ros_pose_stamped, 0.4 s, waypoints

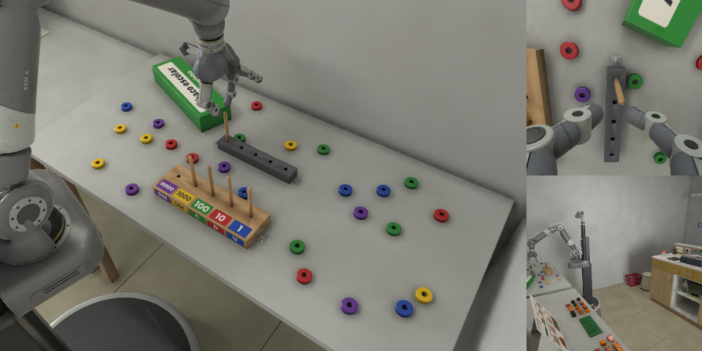R 589 88 170, 6 2 -100, 97 25 6, 24, tips 0 -25 176, 30 124 157, 0 22 178, -30 124 157. Base. Camera 94 -692 880, 43 53 -73, 77 -64 -2
pose: {position: {x: 0.5894, y: 0.0878, z: 0.1697}, orientation: {x: 0.610, y: 0.792, z: 0.024, w: 0.017}}
gripper: {position: 0.0238}
thumb: {thumb_x: 0.0000, thumb_y: -0.0248, thumb_z: 0.1760}
index: {index_x: 0.0303, index_y: 0.1244, index_z: 0.1572}
middle: {middle_x: 0.0000, middle_y: 0.0223, middle_z: 0.1780}
ring: {ring_x: -0.0303, ring_y: 0.1244, ring_z: 0.1572}
base: {forward: 0.0000, left: 0.0000, turn_left: 0.000}

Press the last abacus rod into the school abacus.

pose: {position: {x: 0.6002, y: 0.0929, z: 0.1693}, orientation: {x: 0.610, y: 0.791, z: 0.030, w: 0.023}}
gripper: {position: 0.0244}
thumb: {thumb_x: 0.0000, thumb_y: -0.0250, thumb_z: 0.1760}
index: {index_x: 0.0303, index_y: 0.1247, index_z: 0.1575}
middle: {middle_x: 0.0000, middle_y: 0.0225, middle_z: 0.1780}
ring: {ring_x: -0.0303, ring_y: 0.1247, ring_z: 0.1575}
